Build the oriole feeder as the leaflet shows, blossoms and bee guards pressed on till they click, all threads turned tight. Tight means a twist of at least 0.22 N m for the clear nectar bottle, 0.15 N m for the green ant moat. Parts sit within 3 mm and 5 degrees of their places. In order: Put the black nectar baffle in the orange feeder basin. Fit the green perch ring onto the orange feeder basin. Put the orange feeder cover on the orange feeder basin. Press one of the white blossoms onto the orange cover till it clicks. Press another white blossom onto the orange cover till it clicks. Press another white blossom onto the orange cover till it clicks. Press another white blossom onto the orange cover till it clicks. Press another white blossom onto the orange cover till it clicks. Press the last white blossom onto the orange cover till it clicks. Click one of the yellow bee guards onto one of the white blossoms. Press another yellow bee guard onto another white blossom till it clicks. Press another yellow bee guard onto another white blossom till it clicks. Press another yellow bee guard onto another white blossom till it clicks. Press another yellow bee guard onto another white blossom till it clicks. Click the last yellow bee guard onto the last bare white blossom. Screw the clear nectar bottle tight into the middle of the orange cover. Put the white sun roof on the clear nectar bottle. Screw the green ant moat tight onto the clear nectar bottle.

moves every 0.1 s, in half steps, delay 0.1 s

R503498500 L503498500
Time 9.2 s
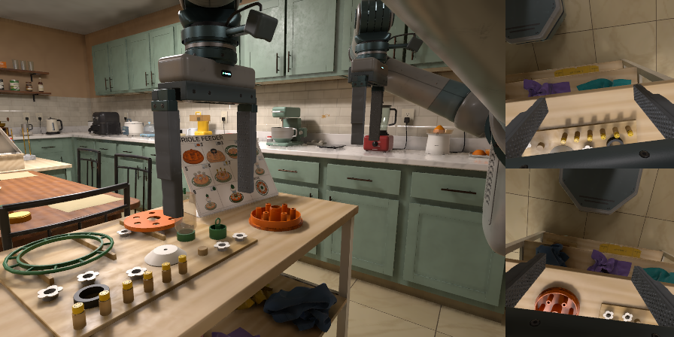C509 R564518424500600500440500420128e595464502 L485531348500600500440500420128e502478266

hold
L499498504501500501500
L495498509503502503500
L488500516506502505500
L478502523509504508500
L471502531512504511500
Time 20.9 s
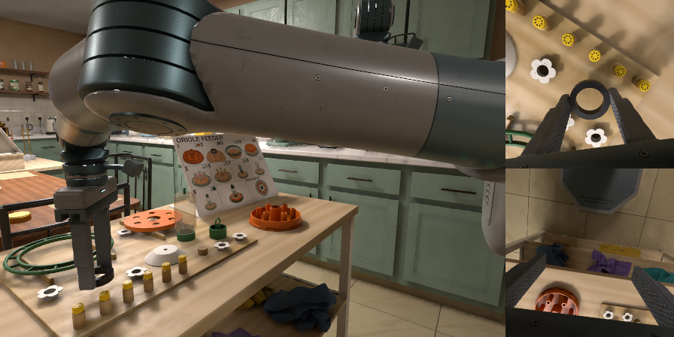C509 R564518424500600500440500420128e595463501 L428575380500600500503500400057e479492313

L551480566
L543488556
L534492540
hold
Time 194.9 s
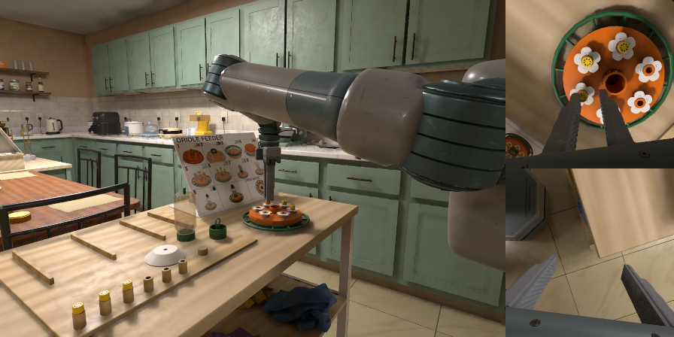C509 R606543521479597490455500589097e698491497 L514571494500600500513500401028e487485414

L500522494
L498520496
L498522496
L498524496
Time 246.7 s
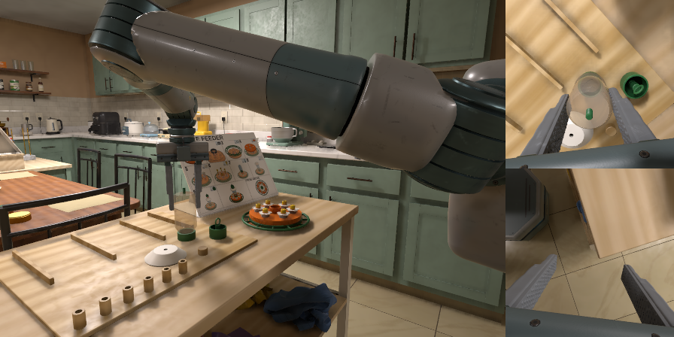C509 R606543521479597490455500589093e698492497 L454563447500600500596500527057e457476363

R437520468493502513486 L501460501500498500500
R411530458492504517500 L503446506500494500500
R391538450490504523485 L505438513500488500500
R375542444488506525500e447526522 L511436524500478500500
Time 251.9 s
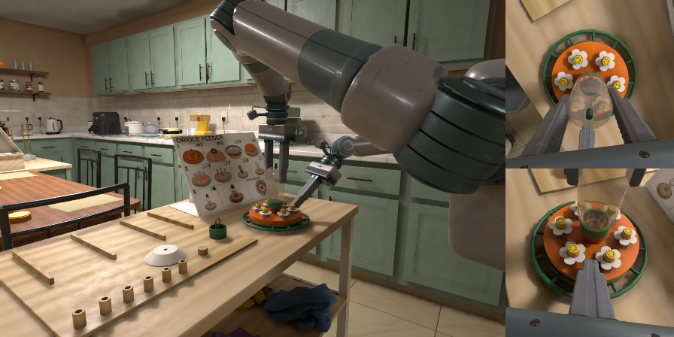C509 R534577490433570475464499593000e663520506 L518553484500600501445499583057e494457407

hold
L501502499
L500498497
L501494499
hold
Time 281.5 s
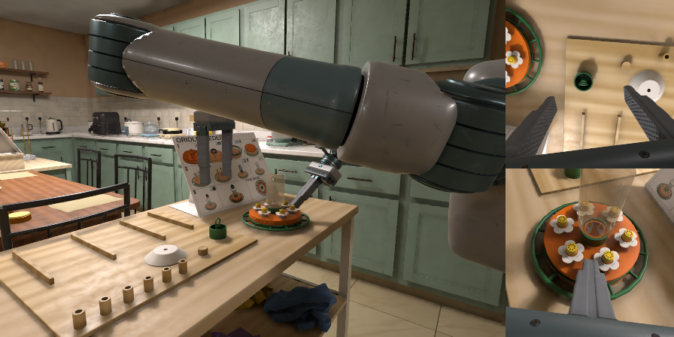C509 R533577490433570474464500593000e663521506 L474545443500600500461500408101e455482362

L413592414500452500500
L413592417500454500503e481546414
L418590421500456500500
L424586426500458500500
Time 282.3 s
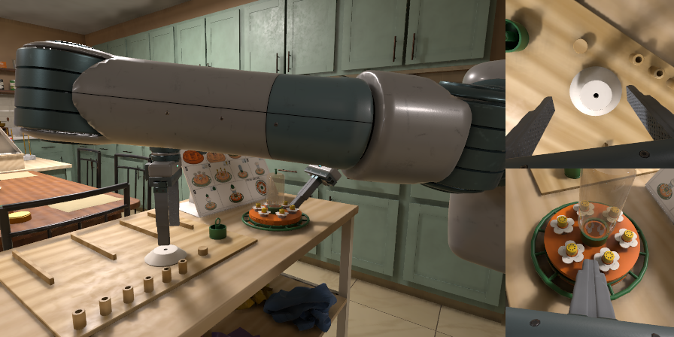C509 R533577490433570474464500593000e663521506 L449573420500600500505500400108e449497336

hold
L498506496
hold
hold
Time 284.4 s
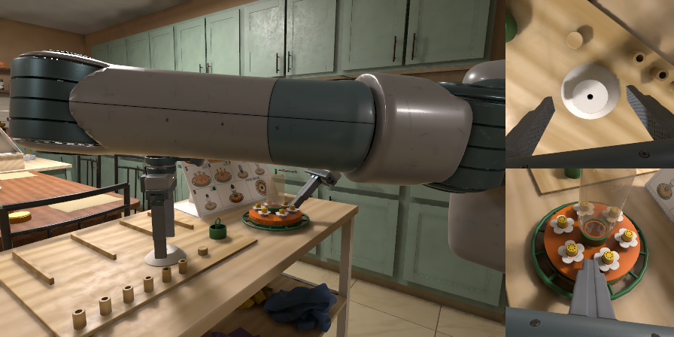C509 R533577490433570474464500593000e663521506 L448579418500600500509500400108e448500334

L503530500
L503518500
hold
hold
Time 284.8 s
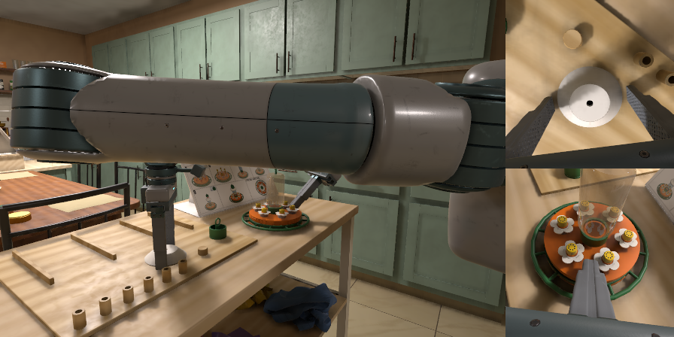C509 R533577490433570474464500593000e663521506 L448584418500600500509500400108e448503334

hold
L501500499500500500497
hold
L501498499500500500497
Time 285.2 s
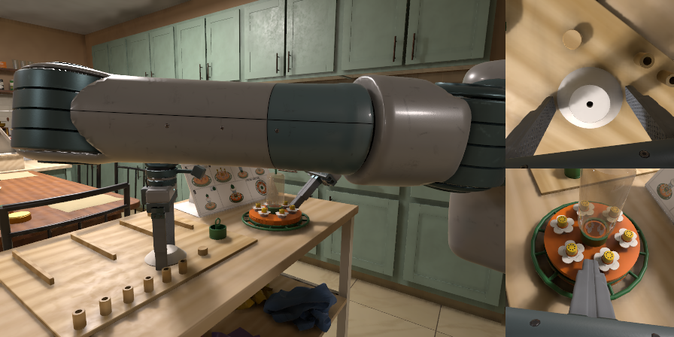C509 R533577490433570474464500593000e663521506 L448585418500600500509500400105e448503334

hold
L501498501500500500497
hold
L501498501500500500497
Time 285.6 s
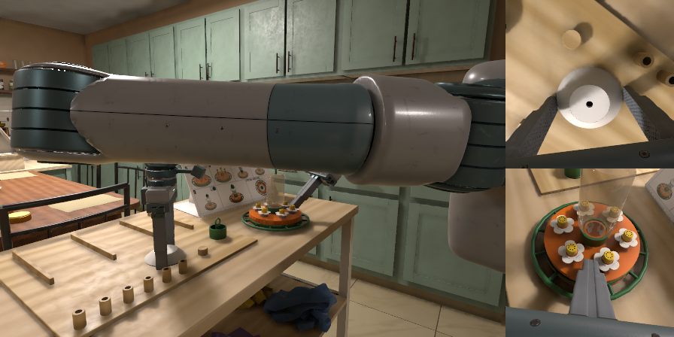C509 R533577490433570474464500593000e663521506 L448585418500600500509500400099e448503334

hold
L501500499500500500497
hold
L501498499500500500497
L501500499500500500497
L503498500500500500497
hold
L501500501500500500497
hold
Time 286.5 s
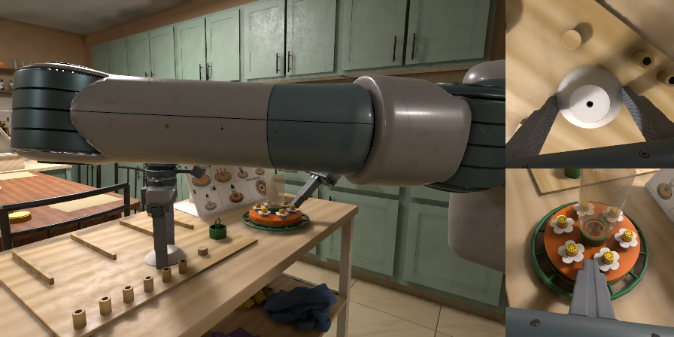C509 R533577490433570474464500593000e663521506 L448585418500600500509500400095e448503334

L500498500
L501494499
L501486499
L503472500
L504458501e502478504
L510442510500496500500
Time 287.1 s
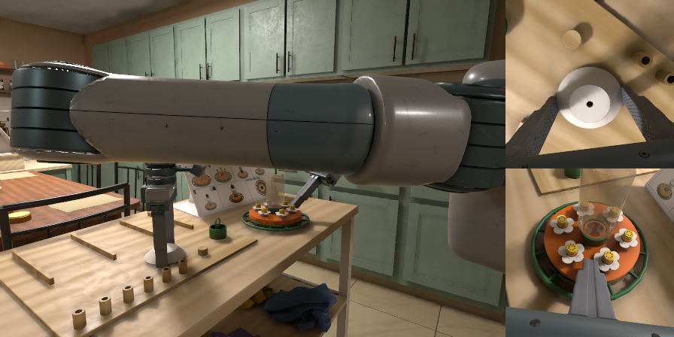C509 R533577490433570474464500593000e663521506 L448583418500600500509500400095e448502334

L519428518500490500500
L535420533500482500500
L550416546499474501500
L567414563499466501500
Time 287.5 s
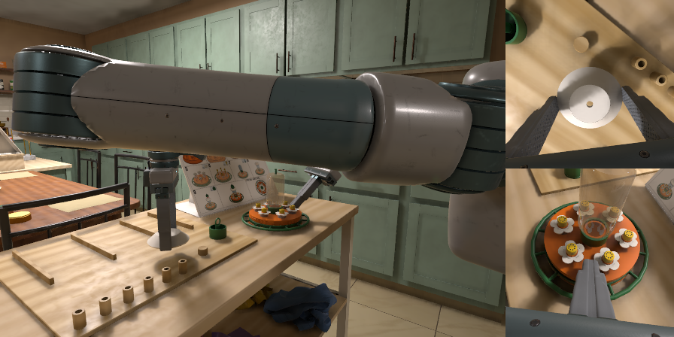C509 R533577490433570474464500593000e663521506 L450573420500600500514500401095e449498335

L581412575500460500500
L588414582500454500500e518446593
L592414586500452500500
L594416587500452500500
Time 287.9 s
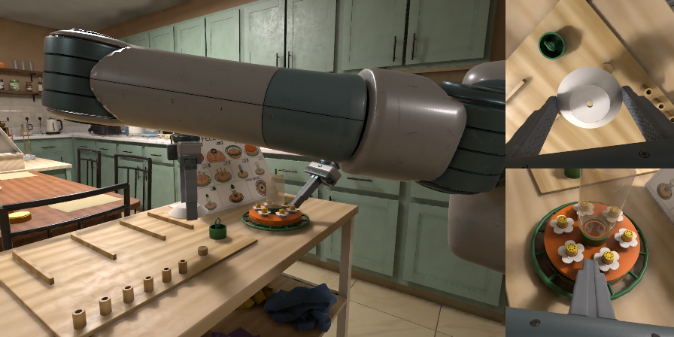C509 R533577490433570474464500593000e663521506 L462560431500600500534500406095e450491347

L595418588500452500500
L597426590500452500500
L598436591500452500500e547450609
L603452595501450499500e554452610
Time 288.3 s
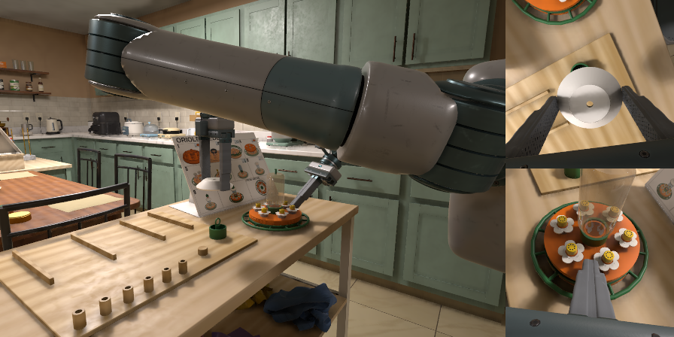C509 R533577490433570474464500593000e663521506 L477547445500600499558500418095e455482363

L606468598503450500500e559462612
L609482601503450500500e565474618
L609492603501452501500e572480619
L607498602500452500500
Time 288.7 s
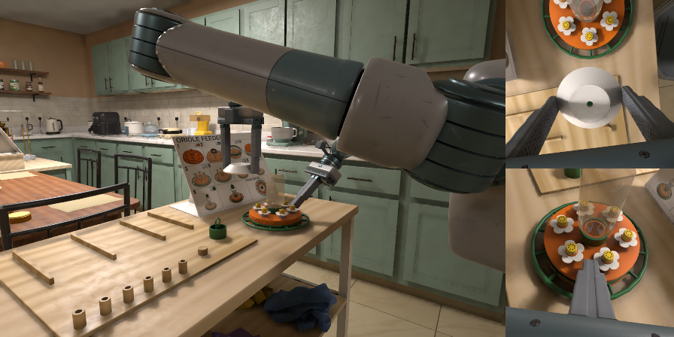C509 R533577490433570474464500593000e663520506 L493540461500600500578500437095e464475381

L606502598500454500500
L594504587501460499500
L579508573503466500500
L559510554503474500500
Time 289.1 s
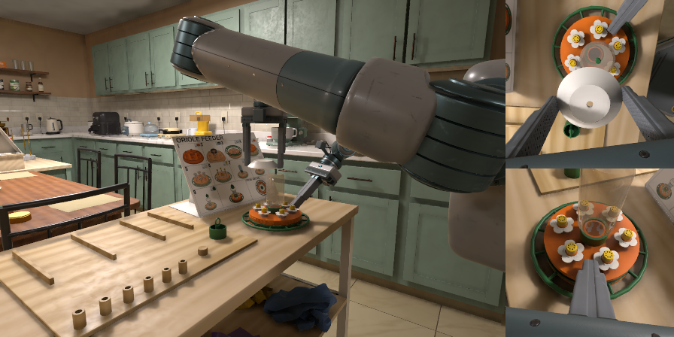C509 R533577491433570474464500593000e663520506 L510541477500600499591500459095e477472399

L538512535503482500500
L521508519
hold
hold
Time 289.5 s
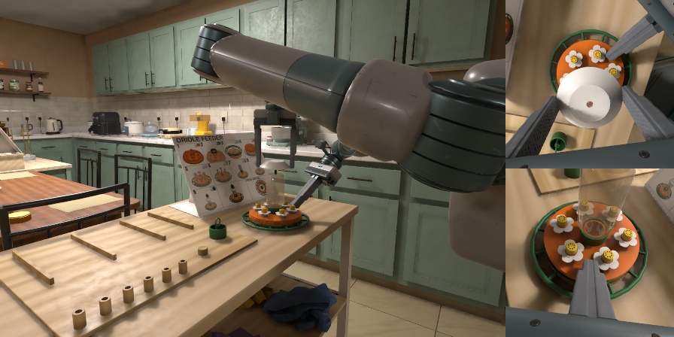C509 R534577491433570474464500593000e663520506 L518542484500600500596500471095e483473406

L501500499
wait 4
L497500497
L496500496
hold
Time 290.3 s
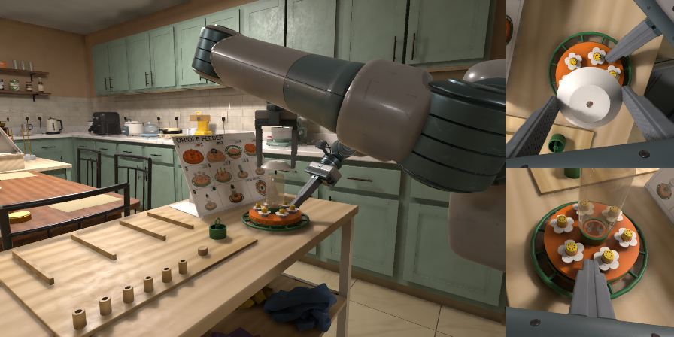C509 R533577491433570474464500593000e663520506 L519543485500600500596500471095e484473407

hold
hold
hold
L501506499
L500514497
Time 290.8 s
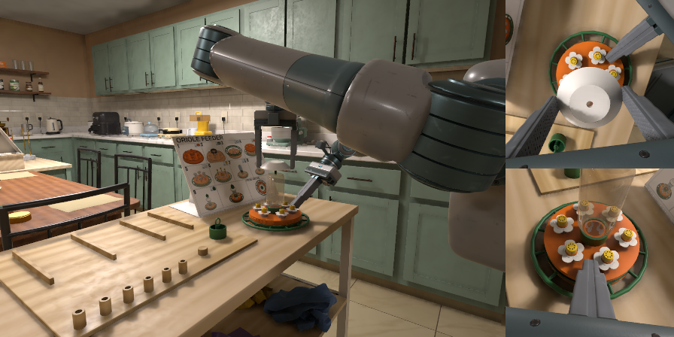C509 R533577491433570474464500593000e663520506 L518543485500600500596500471095e483473406

L500520497
L500520497
L500518497
L499514499
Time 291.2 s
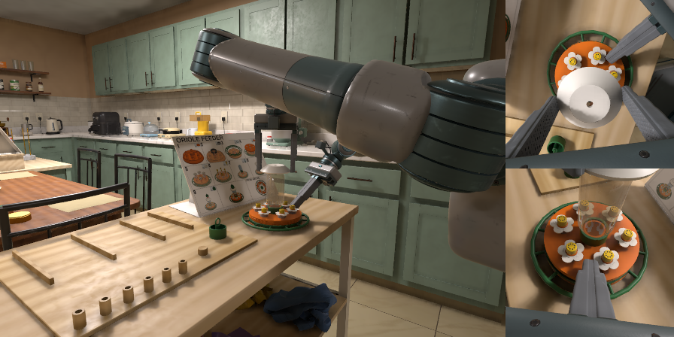C509 R533577491433570474464500593000e663520506 L518546484500600500596500471095e483475407

L499512499
L499510499
hold
hold
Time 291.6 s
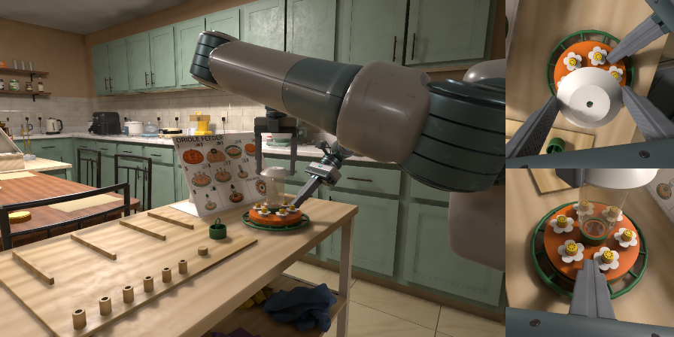C509 R533577491433570474464500593000e663520506 L518548484500600500596500471095e482476407

hold
hold
L500508497
L500514497
L500518497
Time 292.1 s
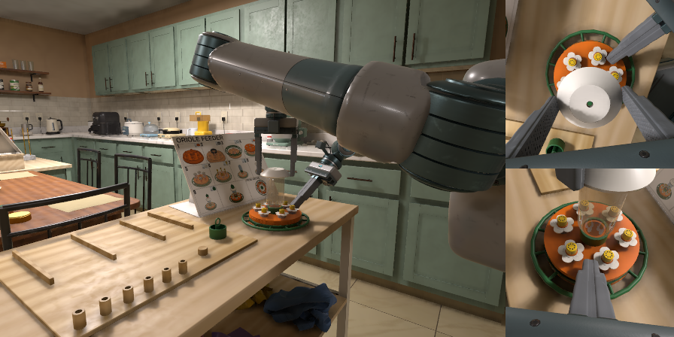C509 R533577491433570474464500593000e663520506 L518549484500600500596500471095e482476407

L499516499
hold
L499506499500500500511
hold
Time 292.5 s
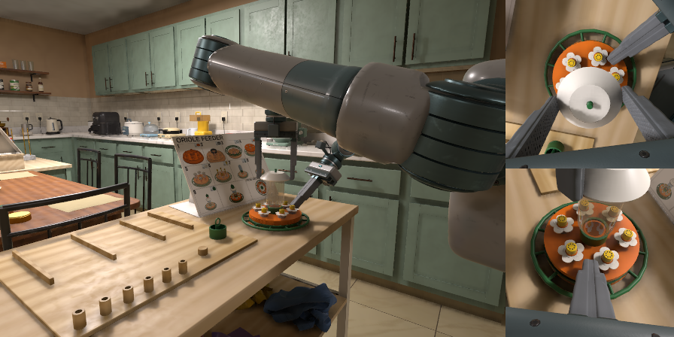C509 R533577491433570474464500593000e663520506 L518551485500600500596500471100e482478407

hold
L501498499
L501498499
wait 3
L500494497
L500486497
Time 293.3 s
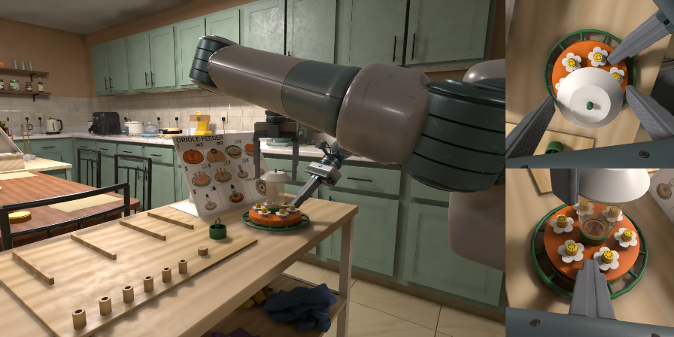C509 R533577491433570474464500593000e663520506 L518552485500600500596500471106e482478407

L500472497
L499460499e508478500
L496446496500498500500
L491440492500494500497
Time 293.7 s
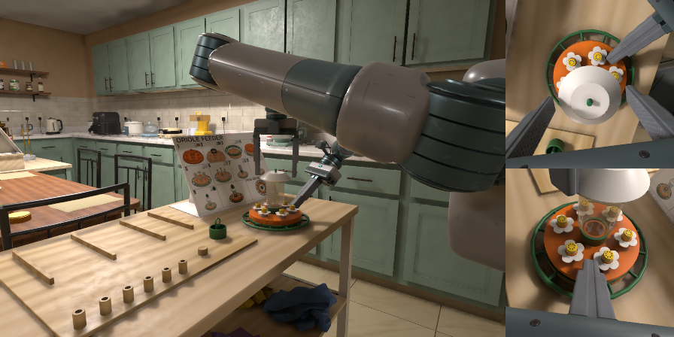C509 R533577491433570474464500593000e663520506 L518548484500600500596500471106e482476407

L481440482500488500500
L469448471500480500497
L452462458500470500500
L437476447500462500497
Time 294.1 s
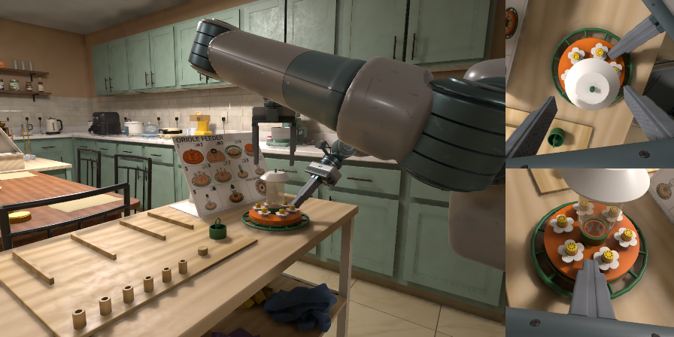C509 R534577491433570474464500593000e663520506 L516539483500600500597500476100e482471404

L428490439500456500500
L424500435500452500497
L424512435499448499500
L427522438499448499497e457504435
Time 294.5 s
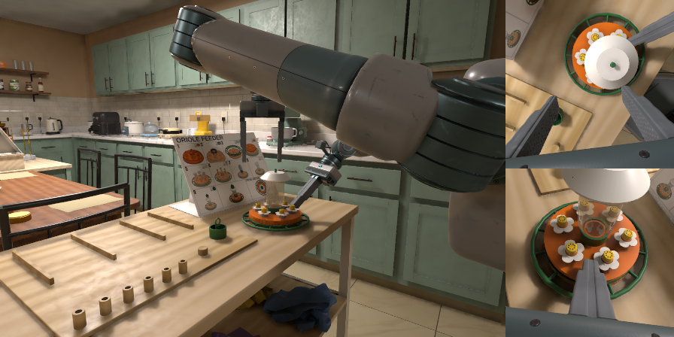C509 R533577490433570474464500593000e663520506 L505536474500600501600500499094e475469394

L431538442500448500500
L437552444500448500497
L440564447500448500500
L443572450500448500497
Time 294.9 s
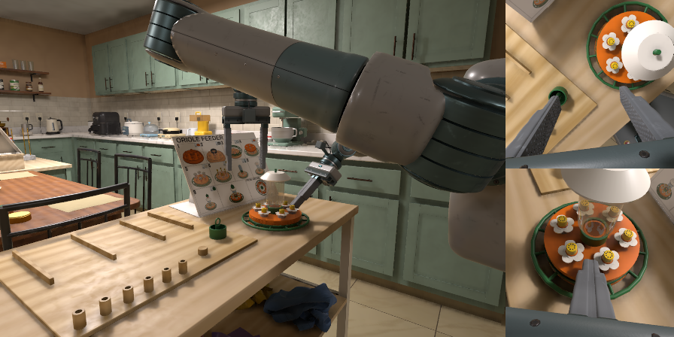C509 R533577490433570474464500593000e663520506 L494542465500600500596500528088e467470383

L444576451500448500500
L447578454500448500497
L449578455500450500500
L452574458499452501497
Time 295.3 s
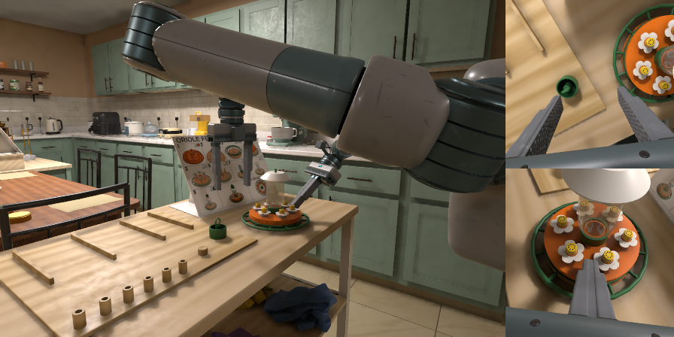C509 R533577490433570474464500593000e663520506 L485554457500600501584500554082e461475375

L458564463500458500500
L465554470500466500497e486522479
L477540478500476500500
L485526486500486500497
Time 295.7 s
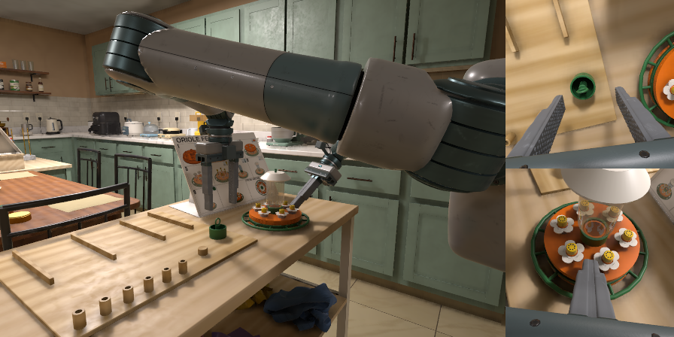C509 R533577490433570474464500593000e663520506 L477565451500600500568500573076e458480370

L493514493500492500500
L496506496500496500497
hold
L501500499500500500497
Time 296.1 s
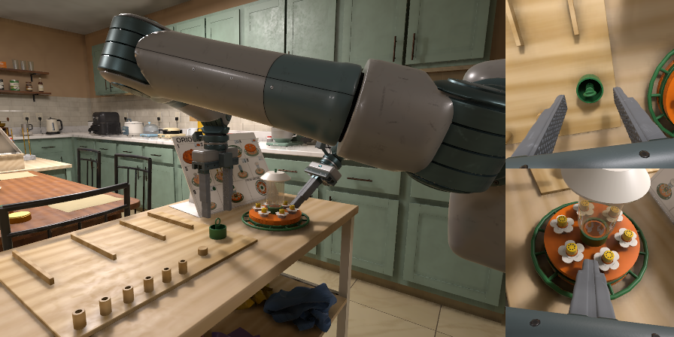C509 R533577490433570474464500593000e663520506 L475568449500600500563500578070e457481368

hold
L501500499500500500497
hold
hold
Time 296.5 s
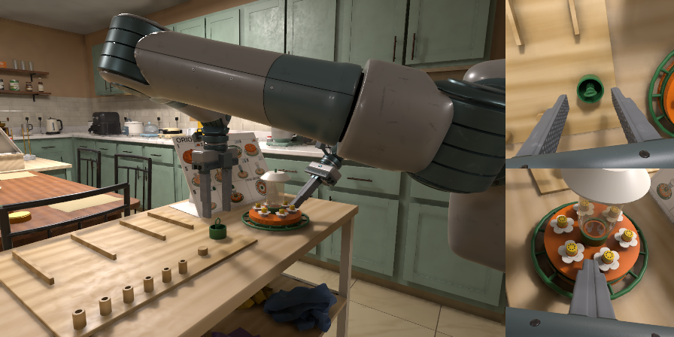C509 R533577490433570474464500593000e663520506 L475569449500600500563500578064e457481368

L503498500
hold
hold
L501508501
L500518500
